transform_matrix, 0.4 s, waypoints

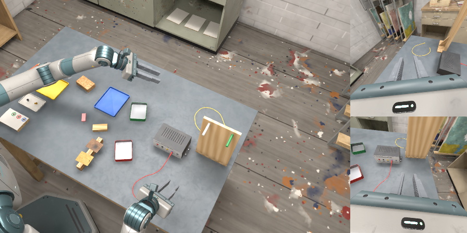R 621 -332 148, 73 29 -62, 36 -93 0, 30. L 836 122 212, 73 -46 -51, -52 -85 2, 36. Base. Camera 347 -664 1323, 33 43 -84, 83 -55 5
right matrix: 0.581 0.364 0.728 0.621 0.224 -0.931 0.287 -0.332 0.782 -0.004 -0.623 0.148; gripper: 0.030
left matrix: 0.449 -0.522 0.725 0.836 -0.251 -0.852 -0.458 0.122 0.858 0.023 -0.514 0.212; gripper: 0.036
base: 0.000 0.000 0.000

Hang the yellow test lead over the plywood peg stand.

right matrix: 0.582 0.346 0.736 0.610 0.213 -0.938 0.273 -0.357 0.785 -0.002 -0.620 0.156
left matrix: 0.612 -0.294 0.734 0.914 -0.191 -0.956 -0.224 0.094 0.767 -0.003 -0.641 0.118
